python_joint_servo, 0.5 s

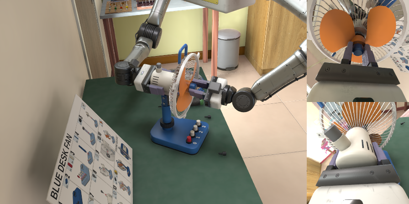R joints 38 -12 -42 56 103 -80 113, 447 216 238, -51 86 -6, 82 46 -34, 69. L joints 30 78 -79 107 -148 -48 -128, 391 317 239, 51 -86 7, 76 40 -51, 28. Torso joints 465. Base. Camera 983 1041 812, -42 -72 -55, -83 55 -9
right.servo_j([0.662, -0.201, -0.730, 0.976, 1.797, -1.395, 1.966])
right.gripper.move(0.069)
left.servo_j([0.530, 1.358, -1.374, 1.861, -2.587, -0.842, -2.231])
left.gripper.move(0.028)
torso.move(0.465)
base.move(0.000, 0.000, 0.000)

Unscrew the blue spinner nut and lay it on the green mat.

right.servo_j([0.661, -0.200, -0.731, 0.980, 1.795, -1.393, 1.968])
right.gripper.move(0.059)
left.servo_j([0.517, 1.358, -1.360, 1.864, -2.592, -0.840, -2.333])
left.gripper.move(0.000)
